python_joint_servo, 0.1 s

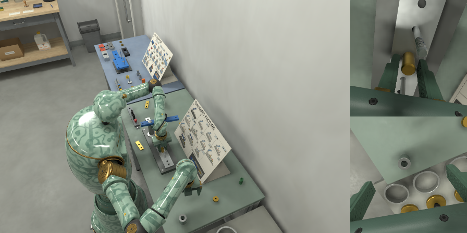R joints 138 78 -109 118 -121 129 -93, 390 -384 211, 0 -1 -100, 100 -6 0, 110. L joints 107 15 -103 118 118 -91 46, 361 11 61, 0 -2 -100, 99 13 0, 27. Torso joints 280. Base. Camera 226 -871 1252, 17 68 -71, 97 -26 -2
right.servo_j([2.414, 1.364, -1.905, 2.062, -2.119, 2.259, -1.616])
right.gripper.move(0.110)
left.servo_j([1.872, 0.266, -1.793, 2.058, 2.056, -1.584, 0.807])
left.gripper.move(0.027)
torso.move(0.280)
base.move(0.000, 0.000, 0.000)

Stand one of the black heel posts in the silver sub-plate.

right.servo_j([2.415, 1.365, -1.905, 2.063, -2.119, 2.260, -1.616])
left.servo_j([1.909, 0.272, -1.777, 2.067, 2.101, -1.594, 0.807])
left.gripper.move(0.033)
